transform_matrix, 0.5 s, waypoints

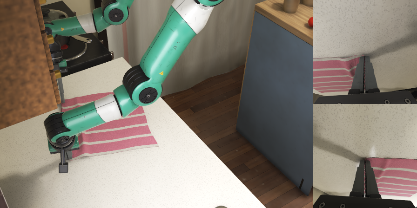R 379 -137 14, 2 42 -91, -100 3 0, 2. L 384 135 14, -1 -43 -90, 100 -3 1, 2. Base. Camera 338 1029 966, -19 -73 -66, -96 27 -1
right matrix: -0.025 -1.000 0.016 0.379 -0.906 0.029 0.422 -0.137 -0.422 -0.004 -0.906 0.014; gripper: 0.002
left matrix: 0.028 1.000 -0.005 0.384 0.903 -0.027 -0.430 0.135 -0.430 0.007 -0.903 0.014; gripper: 0.002
base: 0.000 0.000 0.000

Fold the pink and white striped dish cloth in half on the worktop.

right matrix: -0.019 -1.000 0.008 0.350 -0.905 0.021 0.425 -0.137 -0.425 0.001 -0.905 0.043; gripper: 0.000
left matrix: 0.025 1.000 -0.007 0.354 0.906 -0.025 -0.422 0.135 -0.422 0.004 -0.907 0.042; gripper: 0.000
